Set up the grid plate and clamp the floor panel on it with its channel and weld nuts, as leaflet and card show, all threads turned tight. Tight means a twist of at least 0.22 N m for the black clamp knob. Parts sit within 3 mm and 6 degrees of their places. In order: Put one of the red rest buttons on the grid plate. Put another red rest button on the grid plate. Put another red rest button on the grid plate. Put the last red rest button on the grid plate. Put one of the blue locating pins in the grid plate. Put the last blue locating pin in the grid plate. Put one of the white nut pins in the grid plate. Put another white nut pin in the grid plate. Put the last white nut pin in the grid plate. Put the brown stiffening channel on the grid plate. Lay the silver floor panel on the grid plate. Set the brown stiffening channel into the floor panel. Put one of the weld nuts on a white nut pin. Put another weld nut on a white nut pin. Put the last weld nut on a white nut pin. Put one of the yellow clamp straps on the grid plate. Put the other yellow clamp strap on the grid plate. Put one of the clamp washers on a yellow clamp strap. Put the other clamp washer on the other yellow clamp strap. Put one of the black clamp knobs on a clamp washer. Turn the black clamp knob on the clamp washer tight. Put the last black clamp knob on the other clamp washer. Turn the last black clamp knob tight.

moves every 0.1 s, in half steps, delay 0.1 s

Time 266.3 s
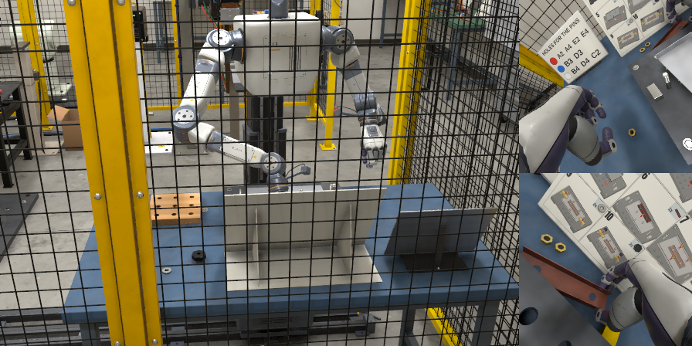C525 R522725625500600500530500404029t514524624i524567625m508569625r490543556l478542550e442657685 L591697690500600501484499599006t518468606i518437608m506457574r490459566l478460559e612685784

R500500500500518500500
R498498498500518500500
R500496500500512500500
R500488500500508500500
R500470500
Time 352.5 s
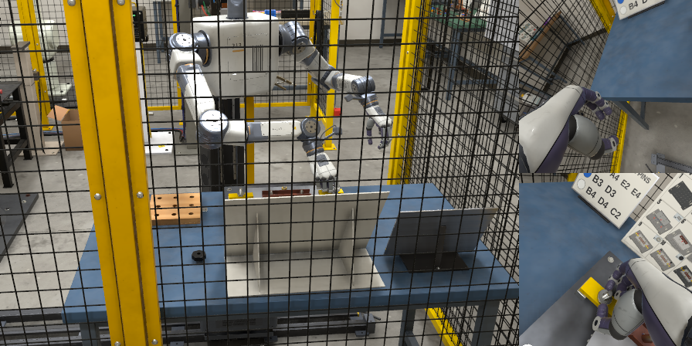C525 R559713674514599507533502406015t517525606i517566608m506544568r490541560l479541555e463657674 L610699748495600496435500576035t515478624i524428625m506428625r490460566l478461559e572661847

Ri500504499m500500505l500499504
R500498500i500499500r500500502l500499503
R500488500m500500502
R500476500i500499500m500500501r500500502
R500458500r500500502e503478486
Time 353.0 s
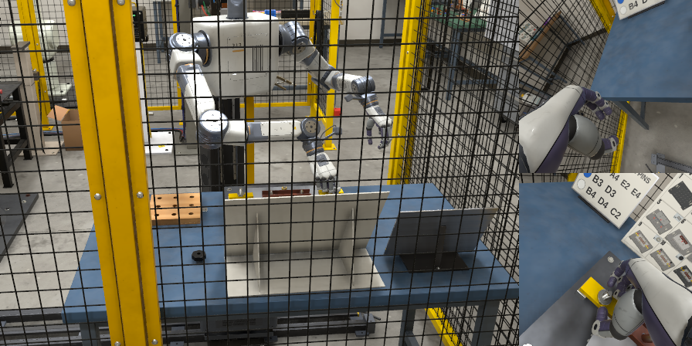C525 R559712674514599507533502406021t516522606i517572608m506544573r490541564l479539559e462656673 L610699748495600496435500576035t515478624i524428625m506428625r490460566l478461559e572661847

R500446500
R500448498500500502500r500499501
R500466500r500499501
R502482500
hold
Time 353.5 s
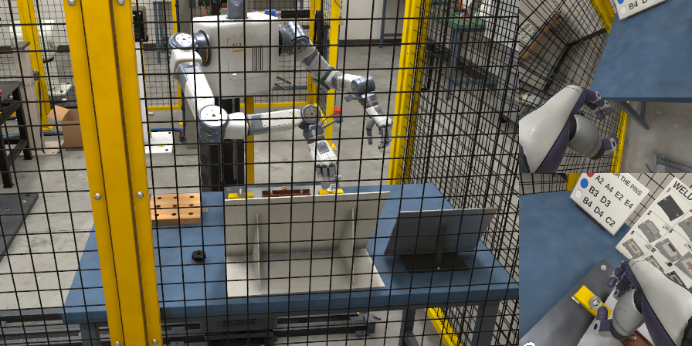C525 R559701674514599507533502406021t516522606i517572608m506544574r490540566l479539559e463652670 L610699748495600496435500576035t515478624i524428625m506428625r490460566l478461559e572661847

R500500500
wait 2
Rt501498504i500503506m500500505
Rt502490514i501514515m499505523
Rt501478517i503525516m498528544
Rt500470512i504527509m498551544
